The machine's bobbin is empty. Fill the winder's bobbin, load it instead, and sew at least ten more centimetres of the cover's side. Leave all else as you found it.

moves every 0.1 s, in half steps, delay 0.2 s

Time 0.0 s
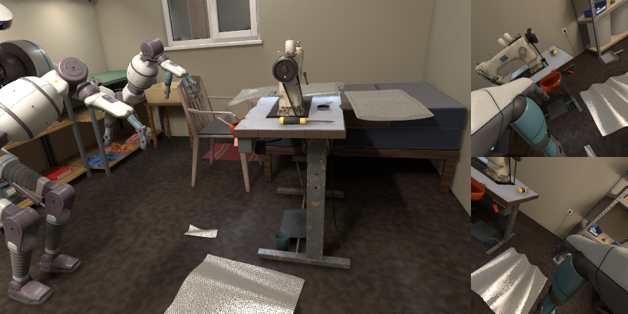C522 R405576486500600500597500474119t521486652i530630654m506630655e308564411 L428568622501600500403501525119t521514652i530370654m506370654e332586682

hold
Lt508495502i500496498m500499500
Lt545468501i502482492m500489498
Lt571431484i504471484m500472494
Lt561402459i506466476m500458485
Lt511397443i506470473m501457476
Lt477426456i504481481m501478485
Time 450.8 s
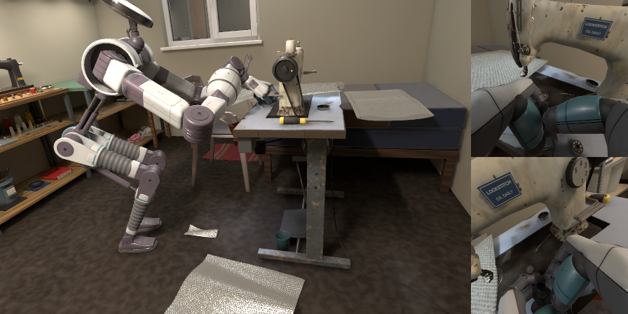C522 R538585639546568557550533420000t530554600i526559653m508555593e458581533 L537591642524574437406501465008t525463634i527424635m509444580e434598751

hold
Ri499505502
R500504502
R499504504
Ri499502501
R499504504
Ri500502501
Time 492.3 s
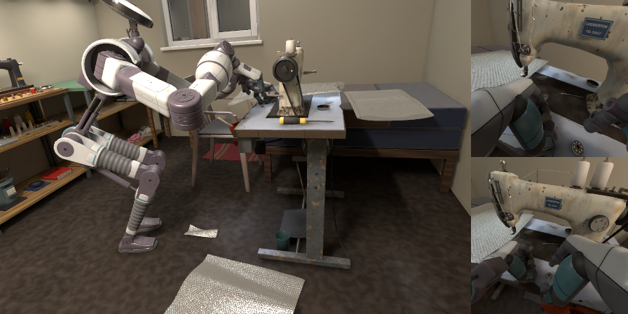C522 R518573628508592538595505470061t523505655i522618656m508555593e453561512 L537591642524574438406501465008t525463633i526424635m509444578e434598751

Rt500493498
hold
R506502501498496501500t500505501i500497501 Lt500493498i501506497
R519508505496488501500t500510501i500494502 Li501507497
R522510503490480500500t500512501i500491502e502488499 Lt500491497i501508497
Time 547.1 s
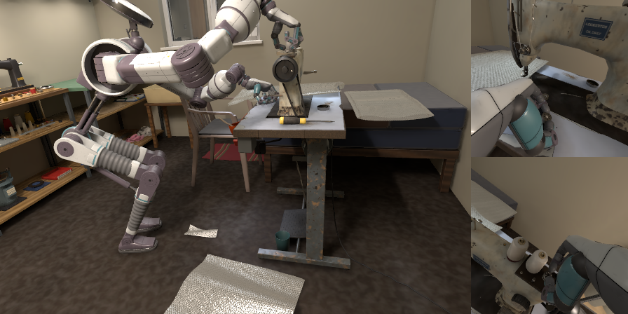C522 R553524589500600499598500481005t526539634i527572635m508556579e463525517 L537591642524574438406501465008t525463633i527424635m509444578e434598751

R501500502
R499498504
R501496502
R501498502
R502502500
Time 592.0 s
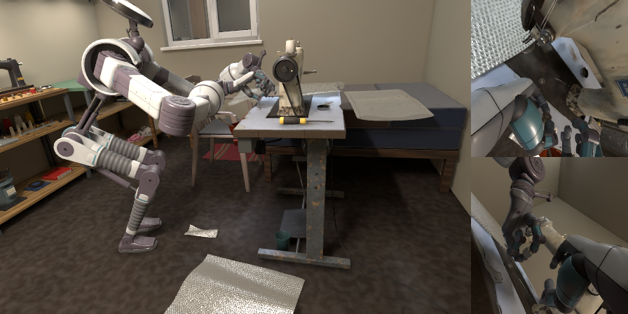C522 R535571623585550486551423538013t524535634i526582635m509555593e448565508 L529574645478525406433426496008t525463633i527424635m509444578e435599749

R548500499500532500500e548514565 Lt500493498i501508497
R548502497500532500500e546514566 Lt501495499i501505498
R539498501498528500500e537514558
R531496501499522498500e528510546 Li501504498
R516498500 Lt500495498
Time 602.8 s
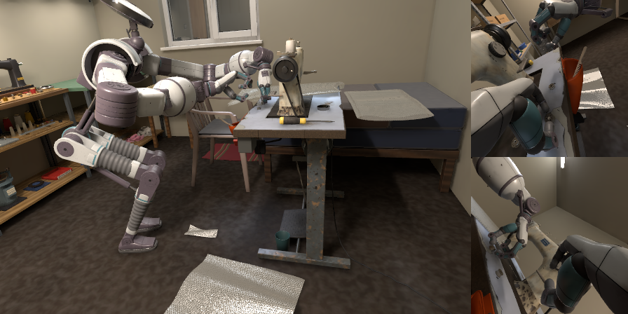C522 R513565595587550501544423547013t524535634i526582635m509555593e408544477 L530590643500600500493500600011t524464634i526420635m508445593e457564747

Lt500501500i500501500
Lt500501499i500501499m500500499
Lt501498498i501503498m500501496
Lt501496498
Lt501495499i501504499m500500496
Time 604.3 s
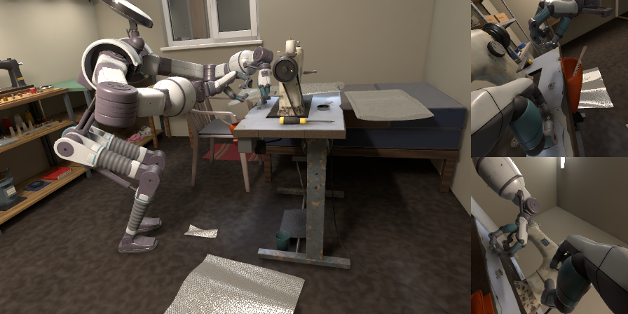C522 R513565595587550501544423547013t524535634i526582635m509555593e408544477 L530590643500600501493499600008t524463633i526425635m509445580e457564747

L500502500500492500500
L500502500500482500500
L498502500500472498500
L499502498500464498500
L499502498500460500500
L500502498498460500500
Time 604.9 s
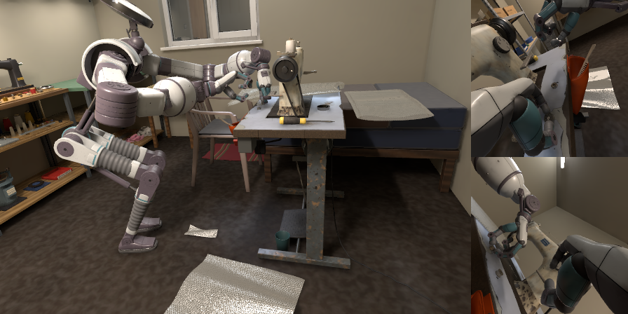C522 R513565595587550501544423547013t524535634i526582635m509555593e408544477 L530590643500600501476499597008t524463633i526425636m509445580e455564750

L498502500498460500500e487496521
L498502500500460498500
L498500500500460498500
L499502498500460500500
L499502498500460500500
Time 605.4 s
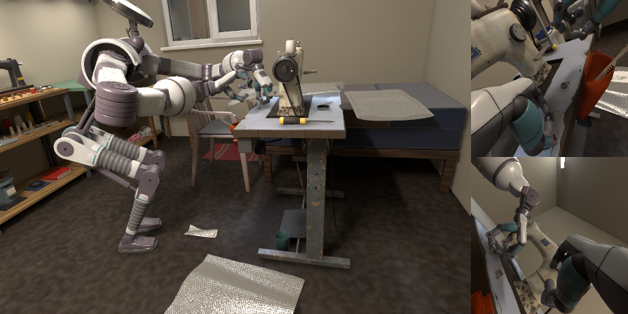C522 R513565595587550501544423547013t524535634i526582635m509555593e408544477 L530590642500600500444500583008t524463633i526425636m509445580e453564754

L499502498500460498500
L499502498500460498500
L499502498500460500500
L500502498500460500500
L499502498502460499500
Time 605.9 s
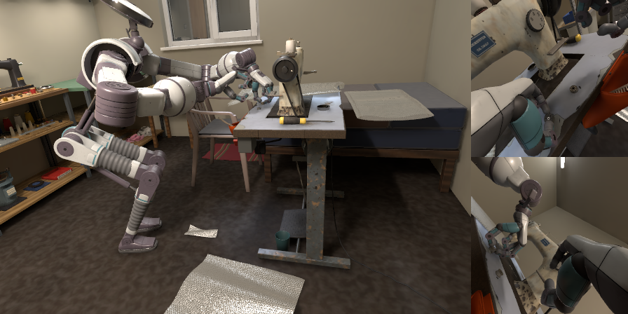C522 R513565595587550501544423547013t524535634i526582635m509555593e408544477 L530590642500600500419500558007t524463633i526425636m509445580e452565754

L498502500502460499500e510500486
L498502500502460500500
L498502500502460500500
L498502500502460500500
L498502500502460499500
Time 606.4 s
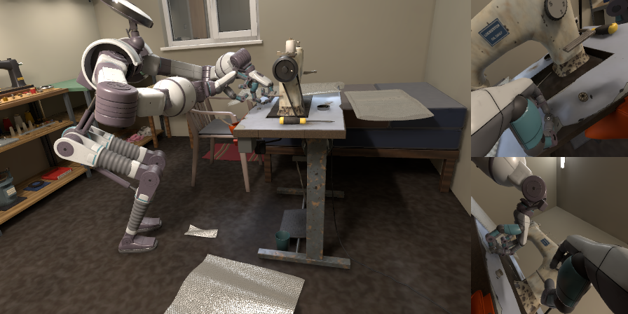C522 R513565595587550501544423547013t524535634i526582635m509555593e408544477 L529590642500600500404500526007t524463633i526425636m509445580e455566750

L498502500502460499500
L498502500502460500500e515500471
L498504500502460500500
L500502500502460500500
L498502500502460500500
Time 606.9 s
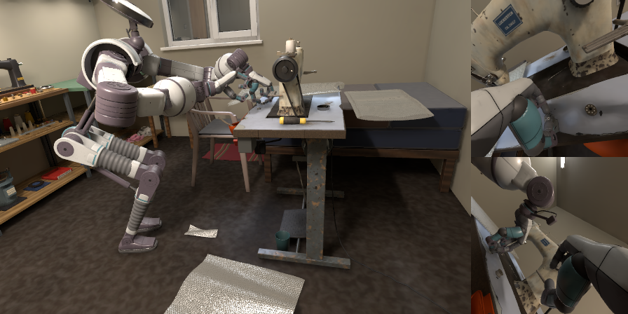C522 R513564595587550501544423547013t524535634i526582635m509555593e408544477 L529590642500600500400500491007t524463633i526425636m509445580e458567742

L498504500502460500500
L498504500502462500500e515502462
L498504500502468500500
L500502500502476500500e513486480
L500502500502486500500
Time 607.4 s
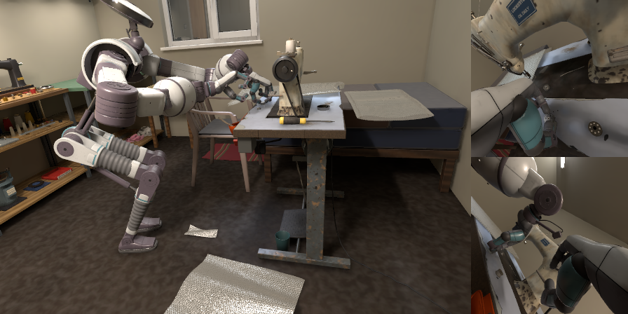C522 R513565595587550501544423547013t524535634i526582635m509555593e408544477 L528590642500600500409500459007t524463633i526425636m509445580e461569734

hold
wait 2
Lt501498499i500502499
Lt499500500i500501500
Lt500501500i500499500
Lt500501500
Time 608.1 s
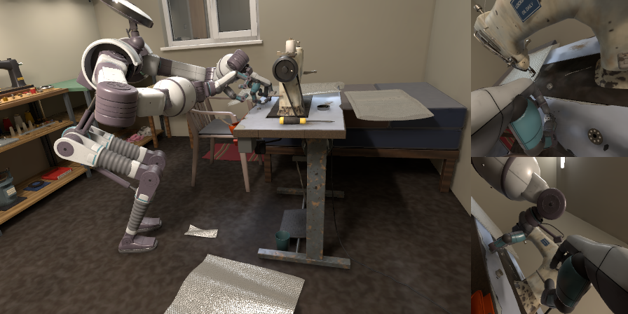C522 R513565595587550501544423547013t524535634i526582635m509555593e408544477 L528590642500600500412500453007t524463633i526425636m509445580e462567732

Lt500502500i500498500
L500502500i500498500
Lt500505500i499495500m500500501
Lt500505500i499493500m500501506
Lm500500507
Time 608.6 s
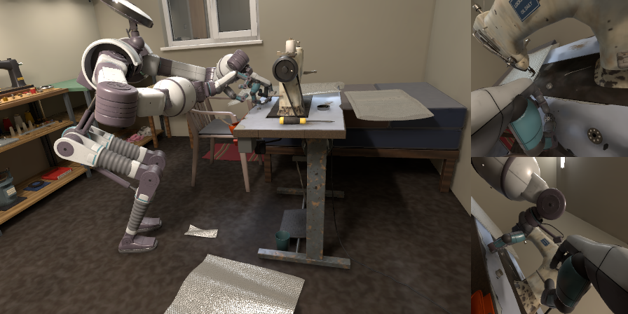C522 R513565595587550501544423547013t524535634i526582635m509555593e408544477 L528591642500600501411500453011t524465633i526422636m509445580e462567732

Lt501500500m500500508
Lm500500507
Lm500500505
Lt500499500m500500503
hold
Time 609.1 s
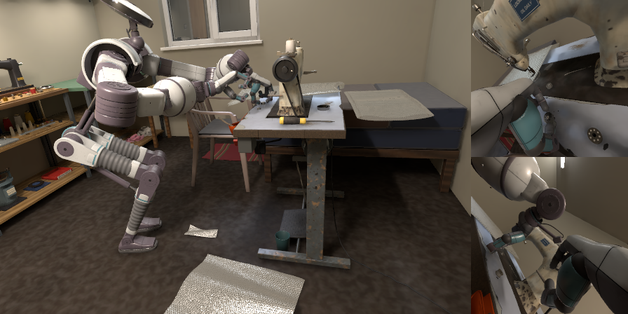C522 R513565595587550501544423547013t524535634i526582635m509555593e408544477 L528591642500600501411500454017t524468633i525416636m509446591e462567732

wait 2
L500498500494506499500
L500498500491514496500
L499498504485522494500
L501498504481526493500e470512557
L501498504477530494500
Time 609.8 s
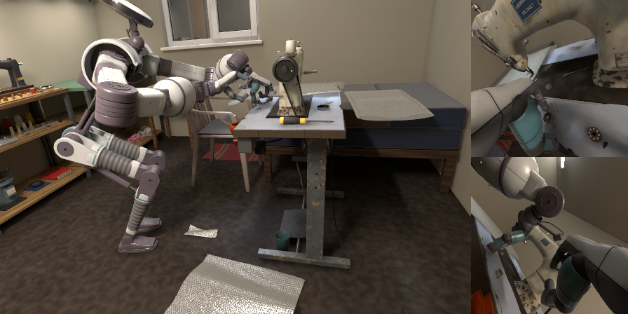C522 R513565595587550501544423547013t524535634i526582635m509555593e408544477 L528590642502600497409500459017t524468633i525416636m509446592e460569737

L501498502477532494500
L501500502478532497500
L501500502478532497500
L501500502478532499500
L501502502478532499500e467514544
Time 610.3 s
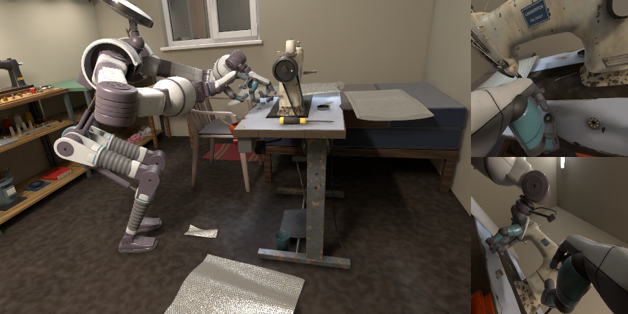C522 R513565595587550501544423547013t524535634i526582635m509555593e408544477 L529590641502598479401499485017t524468633i525416636m509446592e451573750

L501502502477532501500
L502504500477534501500
L504502501479532503500
L504502501479532503500
L502502500478532507500
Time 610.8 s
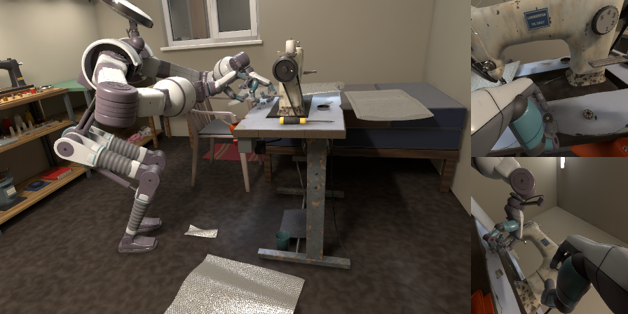C522 R513565595587550501544423547013t524535634i526582635m509555593e408544477 L529590641494592462401499514017t524468633i525416636m509446592e444576758

L502506500479532509500
L502502500479532511500
L502502499481532512500
L502504499481530512500
L502504499481530510500e507510479
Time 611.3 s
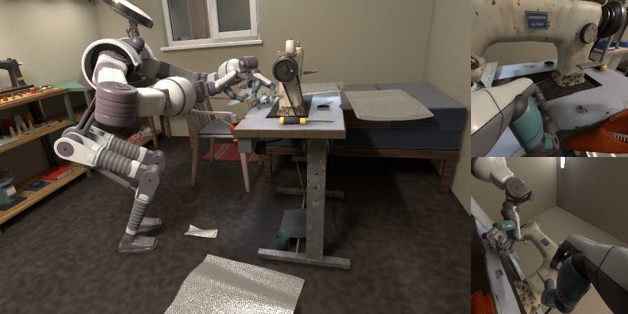C522 R513565595587550501544423547013t524535634i526582635m509555593e408544477 L528590640475584451409497541017t524468633i525416636m509446592e443579758

L500504498484526508500
L500498498486520505500
L500500498493510504500
hold
L500500500
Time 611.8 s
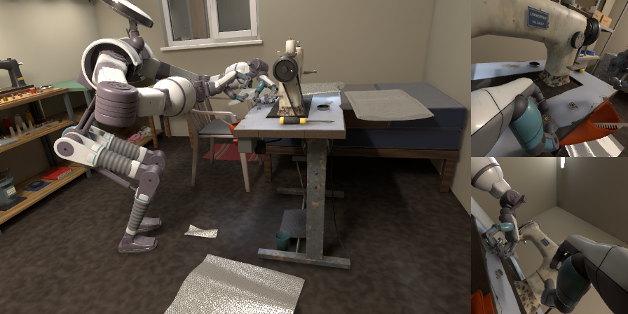C522 R513565595587550501544423547013t524535634i526582635m509555593e408544477 L528590640458574448421498561017t524468633i525416636m509446592e444582753

hold
hold
L500502500t500497500i501504500
L500504502499500498500t500499500i500502499
Lt500495498i501506497m500500498
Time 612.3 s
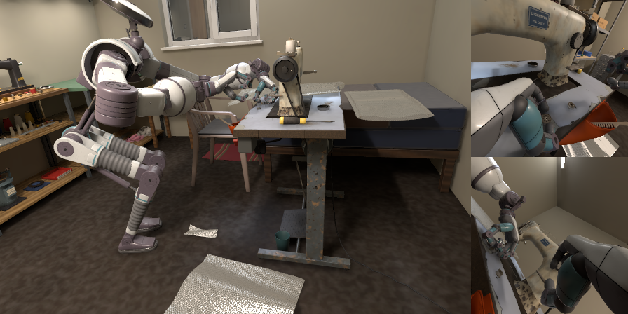C522 R513565595587550501544423547013t524535634i526582635m509555593e408544477 L528590640458574448420497561014t524466633i526418636m509446592e445582753

L501504502499500498500t500499500i500502500m500500501
L501502502499500498500i500501500m500500501
L500504502t500496499i500504499m500500498
Lt500499500i500499500m500500501
L500502500i500498501m500500501
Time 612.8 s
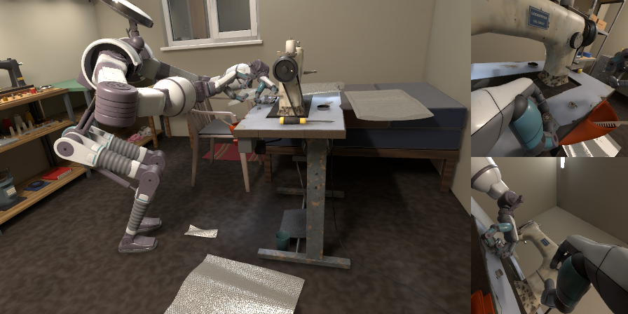C522 R513565595587550501544423547013t524535634i526582635m509555593e408544477 L528591640459575447420500561010t524464633i526421634m509446592e443583753

hold
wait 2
Lt500497500i500503500
Lt500495500i500505500
hold
Lt500499499i500501499m500500499
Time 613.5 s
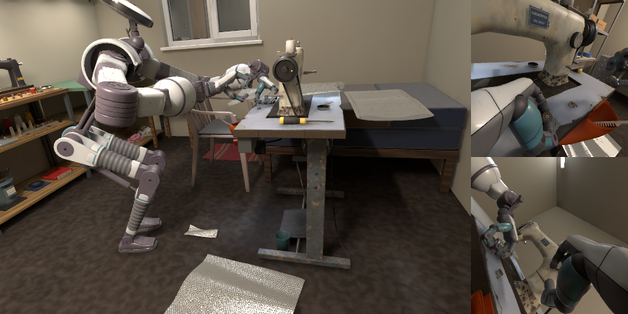C522 R513565595587550501544423547013t524535634i526582635m509555593e408544477 L528591640459574447420500561009t524462633i526421635m509446593e443583753

Lt501496498i501504498m500500496
Lt501494497i501506497
Lm500500496
Lt500493498i501507497m500500496
Lm500500496
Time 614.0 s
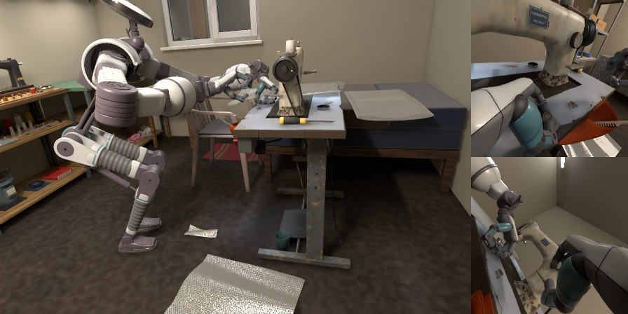C522 R513565595587550501544423547013t524535634i526582635m509555593e408544477 L528591640459575447420500561007t525461633i526422635m509446589e443583753

Lm500500496
Lm500500496
hold
Lm500500496
hold
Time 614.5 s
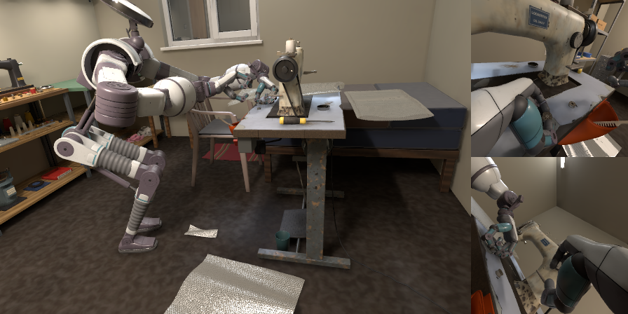C522 R513565595587550501544423547013t524535634i526582635m509555593e408544477 L528591640459574447420500561006t524461633i526422635m509445583e443583753

hold
Lm500499499
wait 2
L499500498500492500500
L495500495500484500500
L490500489500476500500
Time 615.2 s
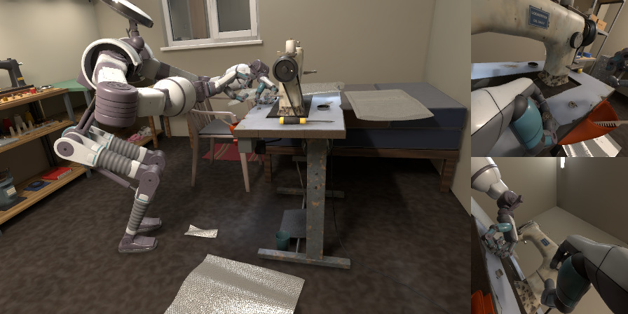C522 R513565595587550501544423547013t524535634i526582635m509555593e408544477 L528591640460574447420500560007t524461633i526422635m509444579e443583754

L488500489500470500500
L489500487500468500500
L489500487500468500500
L487500485500468500500
L487498485498468500500e484508515
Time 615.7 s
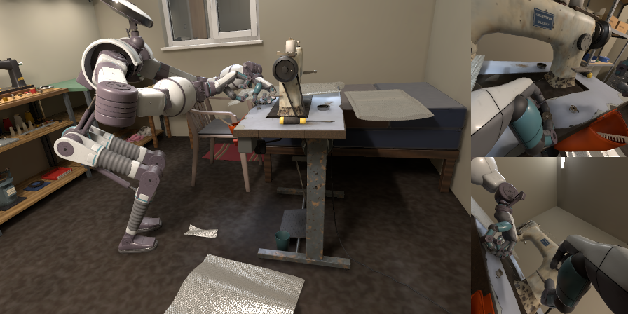C522 R513565595587550501544423547013t524535634i526582635m509555593e408544477 L526591637473574439409500540007t524461633i526422635m509444579e438585759

L489498487500472500500
L494500492500478498500
L497500495
L499502498500496500500
hold
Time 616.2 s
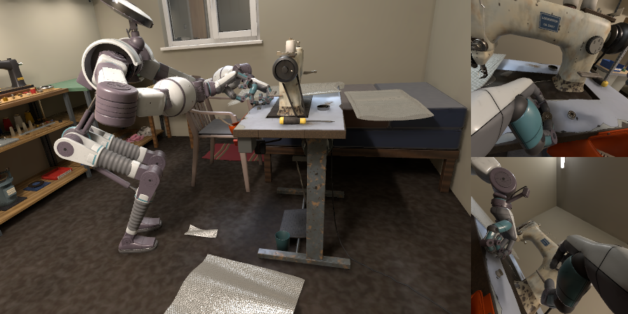C522 R513565595587550501544423547013t524535634i526582635m509555593e408544477 L525591634488574434402500518007t524461633i526422635m509444579e435587761

L500500500
hold
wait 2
Le495520486
Le490542473
Le487554462
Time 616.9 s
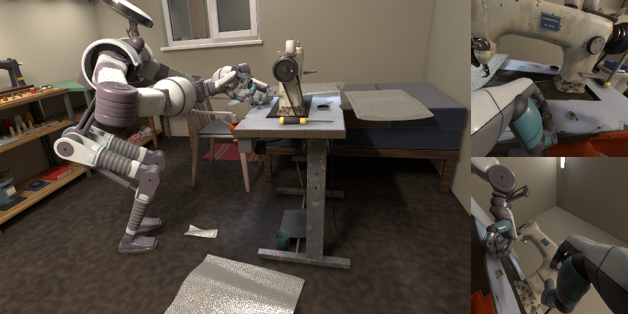C522 R513565595587550501544423547013t524535634i526582635m509555593e408544477 L524591634489574434401500517007t524461633i526422635m509444579e435588760

Le487554458
Le489538469
hold
hold
hold
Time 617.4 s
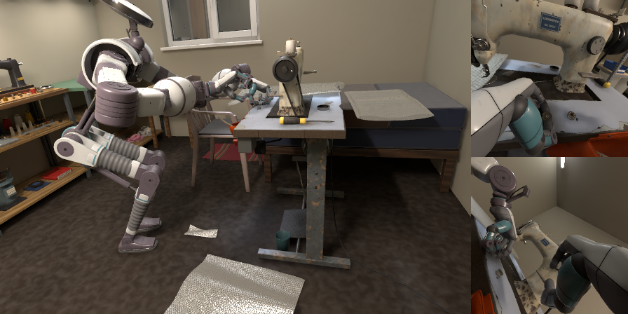C522 R513565595587550501544423547013t524535634i526582635m509555593e408544477 L525591634489574434401500517007t524461633i526422635m509444579e432599752

L487502503496500489500
L471502508494502480500
L462502512494502474500
L465500510493500476500
L476502505494500484500
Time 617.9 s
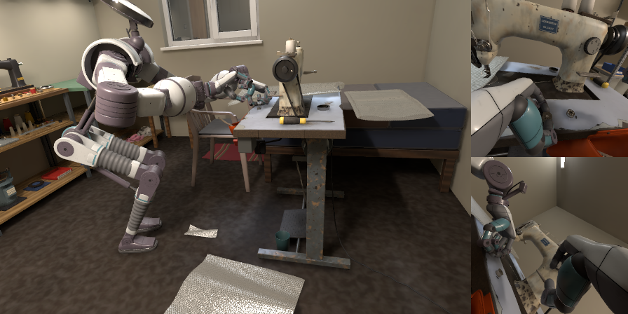C522 R513565595587550501544423547013t524535634i526582635m509555593e408544477 L521591635496573432402512518007t524460633i526422635m509444579e426602756

hold
hold
hold
Le498510491
Le492530471
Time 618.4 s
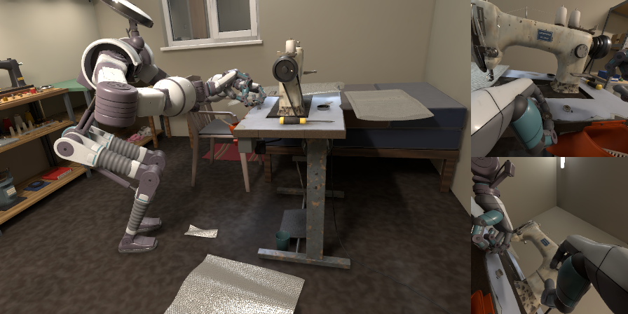C522 R513565595587550501544423547013t524535634i526582635m509555593e408544477 L518591636502571430403519517007t524460633i526422635m509444579e421605758

L500502498e486546454
Le484552445
Le485544451
L500502500
hold
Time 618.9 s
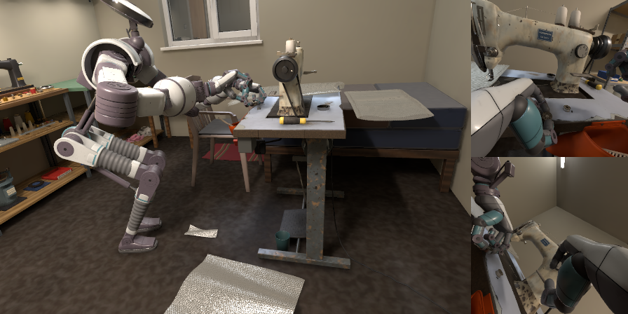C522 R513565595587550501544423547013t524535634i526582635m509555593e408544477 L518591636501571430403519517006t524460633i526422635m509444579e418615748

hold
hold
L496502501
L491502502
L487504503
